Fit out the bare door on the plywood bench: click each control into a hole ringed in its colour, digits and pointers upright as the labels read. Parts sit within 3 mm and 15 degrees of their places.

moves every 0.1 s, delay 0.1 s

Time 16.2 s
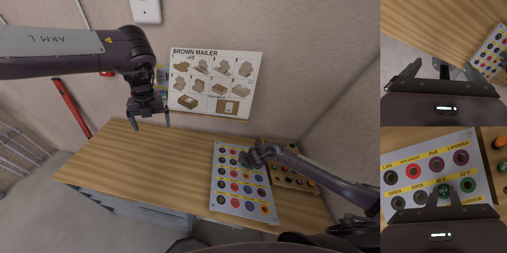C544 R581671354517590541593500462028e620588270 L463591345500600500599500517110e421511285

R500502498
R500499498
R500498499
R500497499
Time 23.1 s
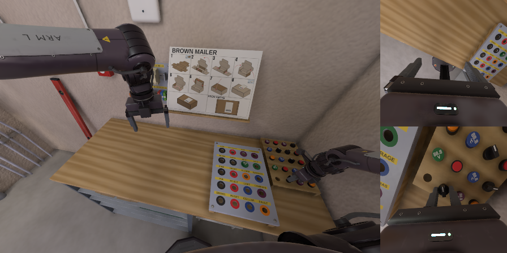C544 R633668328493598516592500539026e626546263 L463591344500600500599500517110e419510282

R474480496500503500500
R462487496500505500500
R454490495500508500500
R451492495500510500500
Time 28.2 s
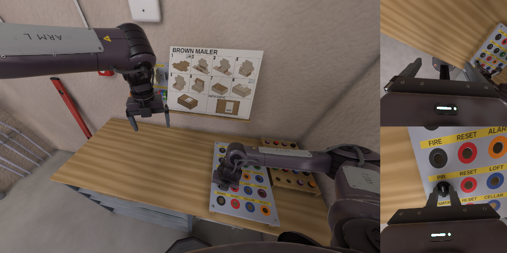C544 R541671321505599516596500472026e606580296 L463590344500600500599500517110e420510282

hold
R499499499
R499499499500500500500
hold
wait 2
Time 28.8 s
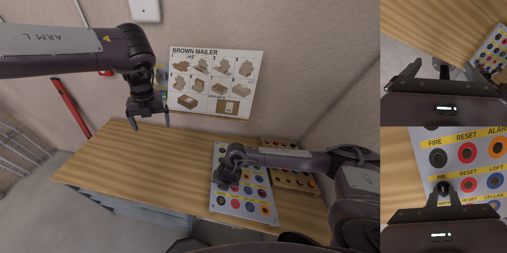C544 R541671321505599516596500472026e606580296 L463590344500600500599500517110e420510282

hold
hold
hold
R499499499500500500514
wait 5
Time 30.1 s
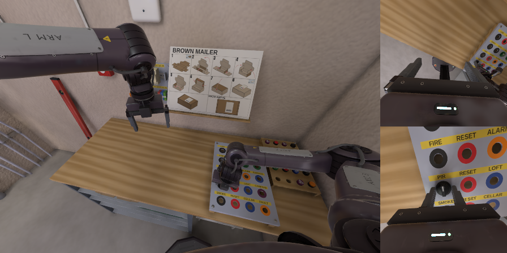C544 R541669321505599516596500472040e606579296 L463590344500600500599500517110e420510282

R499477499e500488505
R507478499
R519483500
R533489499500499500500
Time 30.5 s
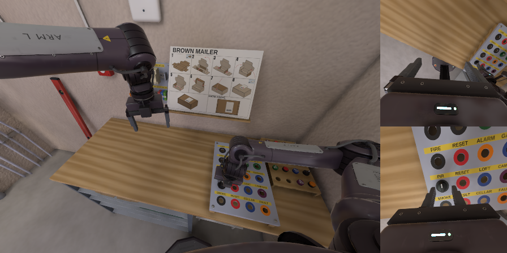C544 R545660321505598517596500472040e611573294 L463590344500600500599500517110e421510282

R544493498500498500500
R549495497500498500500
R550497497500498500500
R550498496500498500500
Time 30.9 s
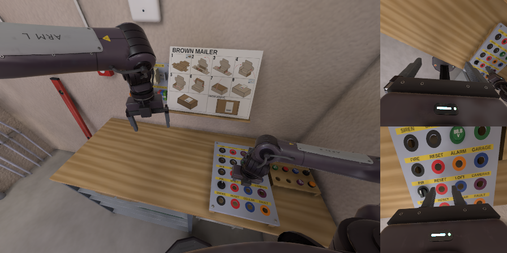C544 R565658321504598517597500475040e623564275 L463590344500600500599500517110e420510282

R549499496500498500500
R549500496500497500500
R549500496500497500500
R550501496500497500500
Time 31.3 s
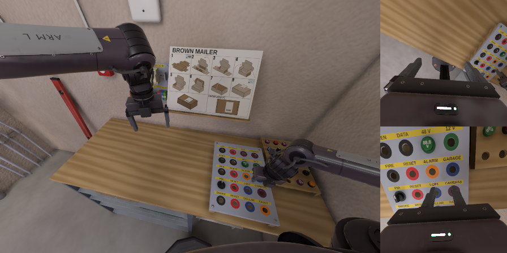C544 R585658319503598517598500478040e628557261 L463590344500600500599500517110e420510282

R550502496
R550502498500498499500e501492479
R550503499500497499500
R549503501501497500500
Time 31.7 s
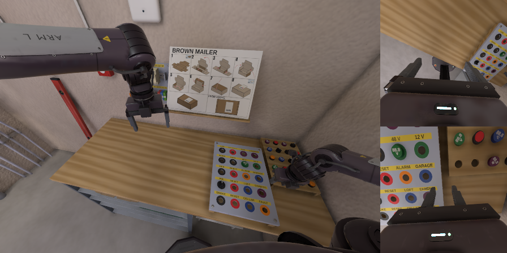C544 R610659319503598517598500482040e628550247 L463590344500600500599500517110e420510283

R549504502500497500500
R549505505
R548506507500498500500
R543507508
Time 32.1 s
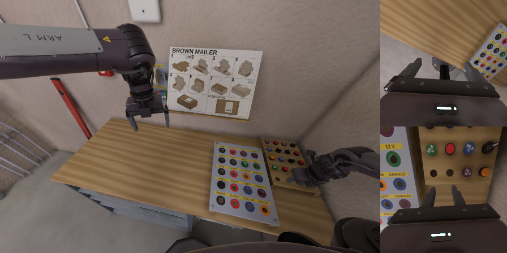C544 R630662321502599517599500485040e628549247 L463590344500600500599500517110e420510283

R537508509501499499500
R528507508501499499500
R519506506
R510505503
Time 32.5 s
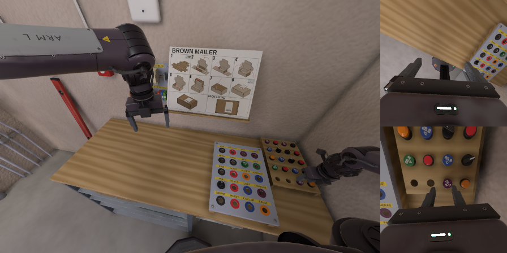C544 R646666325502598518599500487040e628552253 L463590344500600500599500517110e419510282

R504504501
hold
hold
R499500498500499500500
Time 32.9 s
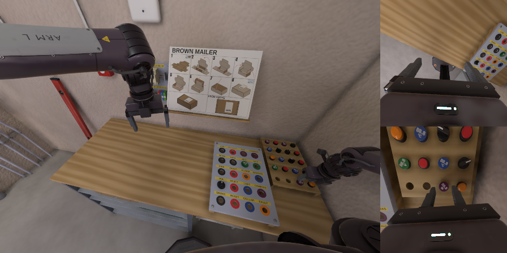C544 R647667325502598518599500487040e628553255 L463590344500600500599500517110e419510282

R499506498
R499513499
R499515499
R499513499
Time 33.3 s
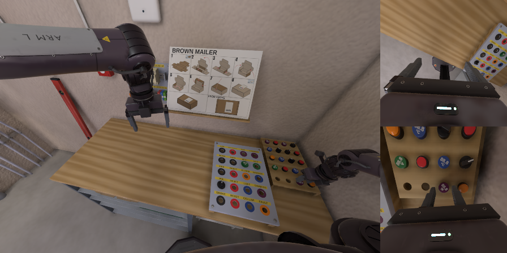C544 R647672325502598517599500488040e628555257 L463590344500600500599500517110e419510282

R498509498
R499505498
hold
hold
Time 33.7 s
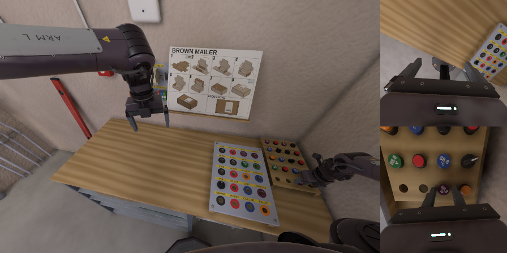C544 R647675325502598517599500488040e628556259 L463590344500600500599500517110e419510282

R499499499500500500460
hold
hold
hold
hold
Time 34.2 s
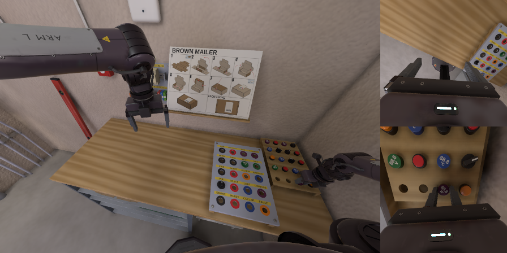C544 R647675325502598517599500488027e628556259 L463590344500600500599500517110e419510282

hold
hold
hold
R499490499
R499480499
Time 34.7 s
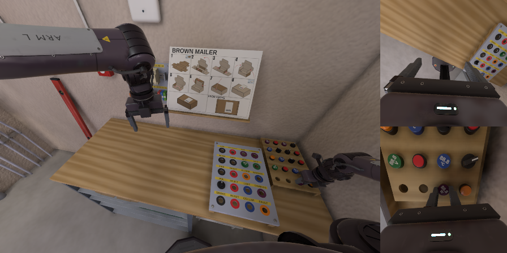C544 R647675325502599517599500488026e628556259 L463590344500600500599500517110e419510282

R500471498
R497467498
R487471495500497500500e501494484
R475478492500493500500
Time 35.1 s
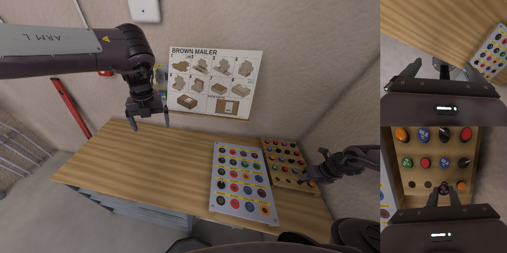C544 R645661325502598517600500490026e628551251 L463590344500600500599500517110e419510282

R465484491500488500500
R459489489500484500500
R459493489500483500500
R462495489500483500500
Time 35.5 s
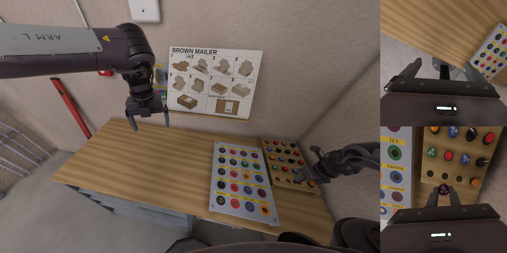C544 R630656321499598518600500509026e628548246 L463590344500600500599500517110e419510282

R465497490500482500500
R466498490500482501500e500501498
R466499490500483501500
R466499491500483500500
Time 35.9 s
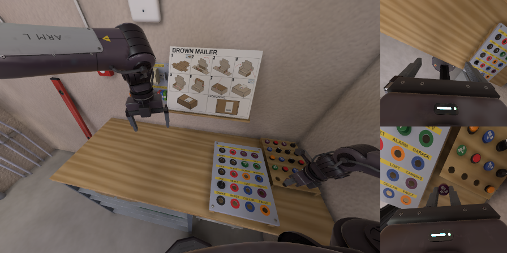C544 R613656317493598517592500538026e628546243 L463590344500600500599500517110e420510283

R463501490500482500500
R461502490500483500500
R462504490500485500500
R466506490500488500500
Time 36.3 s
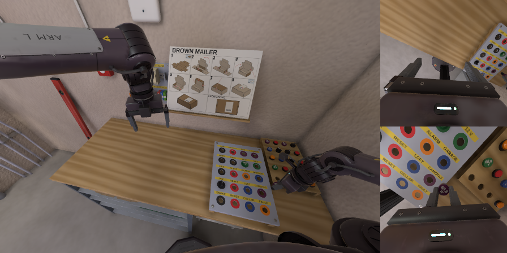C544 R597657313490598514580500560026e628547245 L463590344500600500599500517110e420510283

R474507492500492500500
R483508494500495500500
R491506497
R496503498
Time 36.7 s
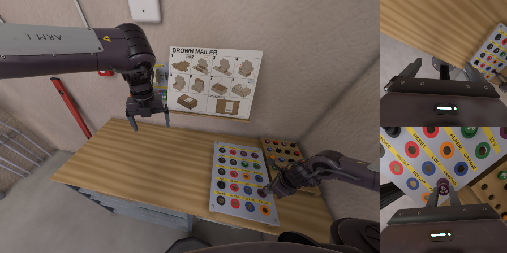C544 R589660311488598513574500567026e628549249 L463590344500600500599500517110e420510282

R498501498
hold
R499499499
hold
hold
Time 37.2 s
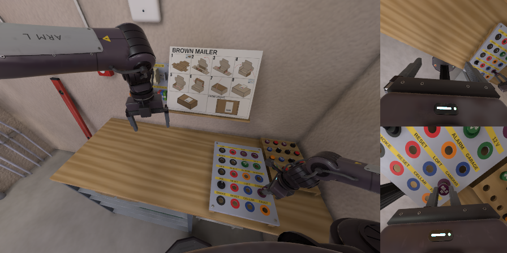C544 R589661311488598513574500567026e628549249 L463590344500600500599500517110e420510282

hold
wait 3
R500503499
R500507499
R499509499
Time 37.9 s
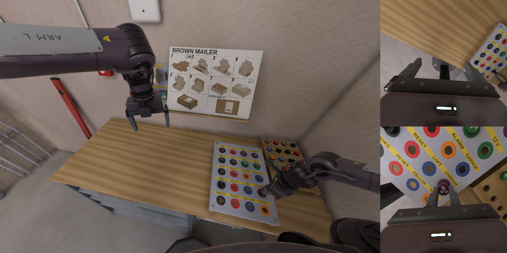C544 R589662311488598513574500567026e628549250 L463590344500600500599500517110e420510283

R500510499
R500512499
R499514498
R499514499
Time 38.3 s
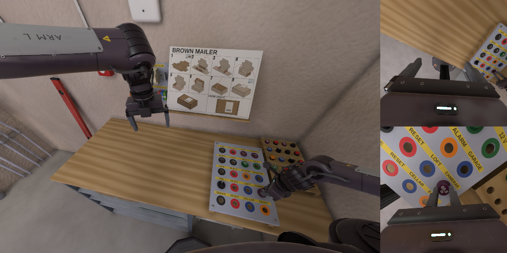C544 R589668311488598513574500567026e628551253 L463590344500600500599500517110e420510282

R499513499
R500511499
R500510499
R500511498
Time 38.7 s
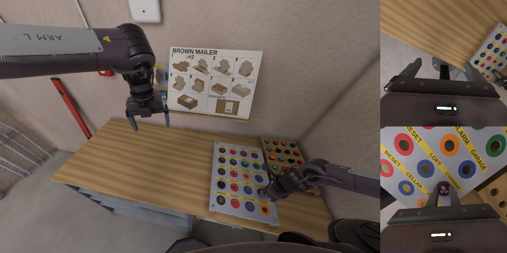C544 R589671312488598514574500567026e629553256 L463590345500600500599500517110e421510284

hold
hold
hold
R500506498
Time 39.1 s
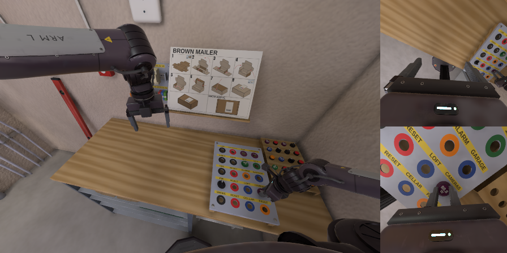C544 R589671312488598514574499567026e629553256 L463590345500600500599500517110e421510284

R500501498
R500499498
R499498499
R499497499
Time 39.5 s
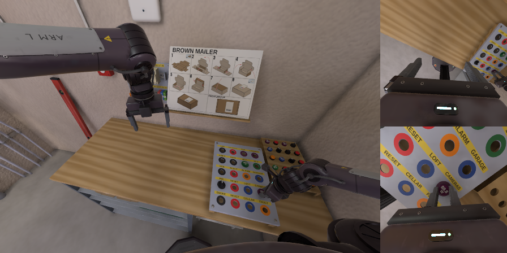C544 R589671311489598513574499567026e628552254 L463590344500600500599500517110e420510282

hold
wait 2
R499499499
hold
hold
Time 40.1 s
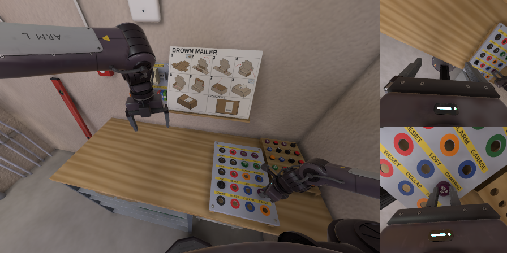C544 R589671311489598513574499567026e628552255 L463590344500600500599500517110e420510282

hold
R499499499500500500514
hold
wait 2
R499499498
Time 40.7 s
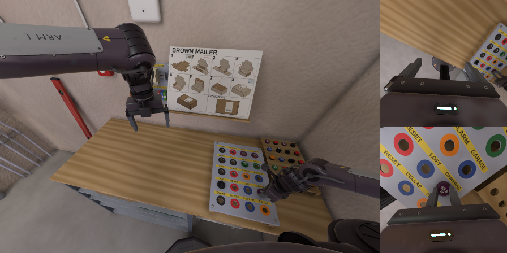C544 R589671311489598513574499567034e628552255 L463590344500600500599500517110e420510283

hold
R500497498
R500491498
R500486499
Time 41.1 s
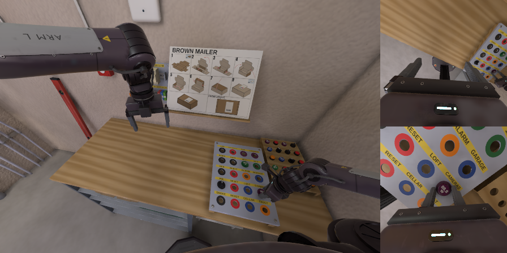C544 R589669311489598513574500567040e628552254 L463590344500600500599500517110e420510282

R500484499
R503483500500501501500
R513484501501505501500
R522487503502510502500
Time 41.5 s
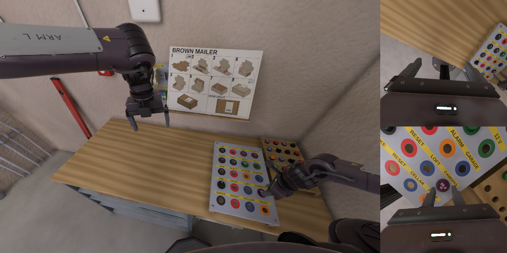C544 R592662311488598514576500565040e628548249 L463590344500600500599500517110e420510282

R527490504503515502500
R528493505504517502500
R527496505504518502500
R524497504504518502500e499498489
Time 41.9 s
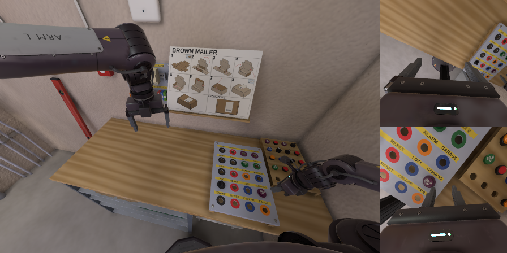C544 R604659314489597522590500544040e627543243 L463590344500600500599500517110e420510283

R523498503504518501500
R522498504505517501500
R522498504505517501500
R521498503505518501500
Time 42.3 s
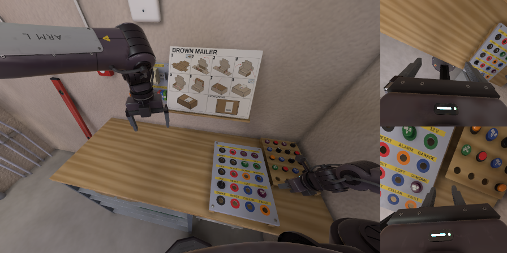C544 R614659316494595530598500518040e627542239 L463590344500600500599500517110e420510283

R521498503505518500500
R520499503504518500500
R520499503504517500500
R520500502505517499500e500505497
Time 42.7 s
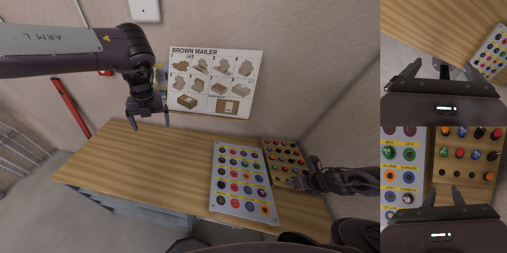C544 R623659318503593537600500491040e626542237 L463590344500600500599500517110e420510283

R520500503505518499500e501506497
R520500502505518499500
R521500502504517498500
R521501502504517498500
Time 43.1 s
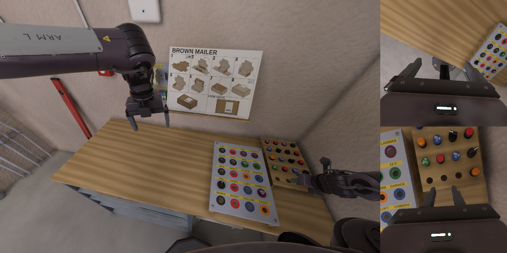C544 R633659319516590541593500464040e626544236 L463590344500600500599500517110e420510283

R521501503504518498500
R521501502504518498500
R523501502504517497500
R524502503504517497500
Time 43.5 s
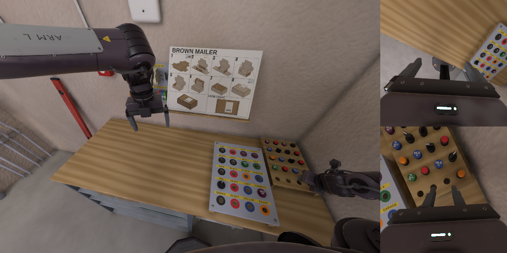C544 R642660321528587540582500443040e627545237 L463590344500600500599500517110e420510283

R526503503503518497500
R527504502503517497500
R525505503503515497500
R523506502502512497500
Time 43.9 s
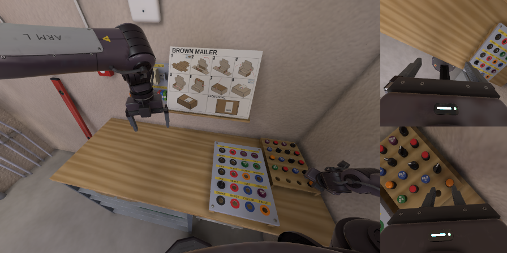C544 R655663323543583535562501422040e628549244 L463590344500600500599500517110e420510283

R518507502501509498500
R512506500501506498500
R506504499
R502503499
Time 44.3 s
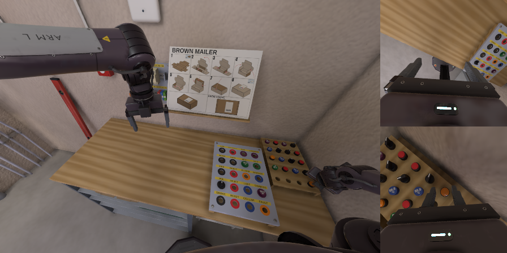C544 R661666323548582532555500416040e628552248 L463590344500600500599500517110e419510282

hold
hold
hold
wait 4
R498505499
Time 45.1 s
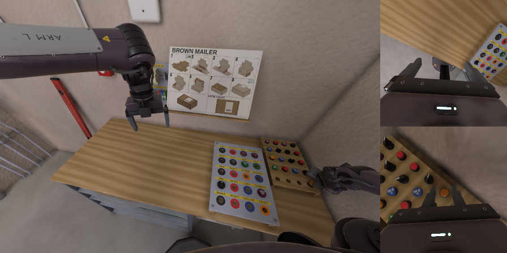C544 R661666323548582532555500416040e628552249 L463590344500600500599500517110e419510282

R498512499
R499515499
R499514498
R499509498
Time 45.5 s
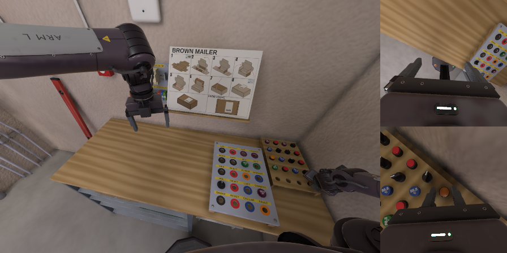C544 R661672323548582532555500416040e628554252 L463590344500600500599500517110e419510282

R499505498
hold
hold
R500498499500500500460
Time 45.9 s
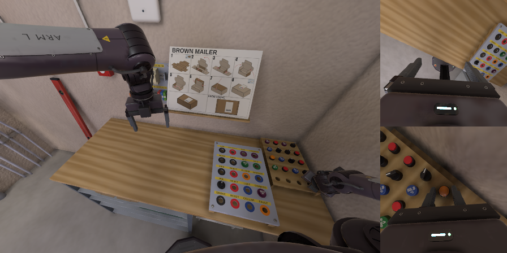C544 R661674323548582532555500416040e628555254 L463590344500600500599500517110e419510282

hold
hold
hold
hold
hold
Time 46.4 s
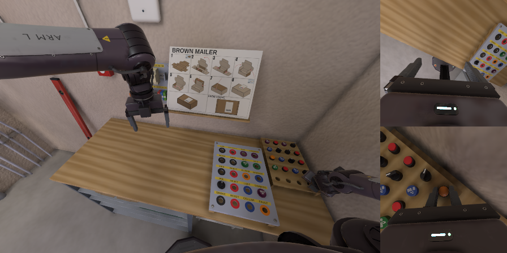C544 R661674323548582532555500416027e628555254 L463590344500600500599500517110e419510282

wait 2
R499490499
R499481499e501496487
R499472498e501494481
R497467497e500492479
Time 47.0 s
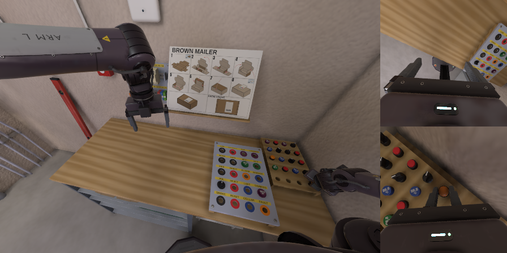C544 R661669323548582532555500416027e628554251 L463590344500600500599500517110e419510282

R488472491499499501500
R476480488498497502500
R462486496497494504500
R453491507495491507500
